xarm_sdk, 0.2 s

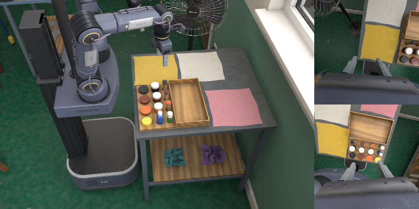R 394 -167 338, 1 1 -100, 26 -96 -1, 65. L 323 213 255, 21 4 -98, 5 -100 -3, 57. Base. Camera 274 -1202 1238, 6 65 -76, 99 -10 -1
right.set_servo_cartesian([394.0, -166.7, 338.2, -179.5, -0.8, 15.2])
right.set_gripper_position(504)
left.set_servo_cartesian([323.0, 213.1, 254.8, -178.2, -12.5, 2.6])
left.set_gripper_position(438)
base.move(0.0, 0.0, 0.0)

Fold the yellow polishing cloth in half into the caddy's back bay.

right.set_servo_cartesian([393.2, -148.6, 315.6, -179.2, -0.8, 22.2])
right.set_gripper_position(401)
left.set_servo_cartesian([329.2, 215.4, 241.4, -177.8, -11.9, -6.1])
left.set_gripper_position(400)
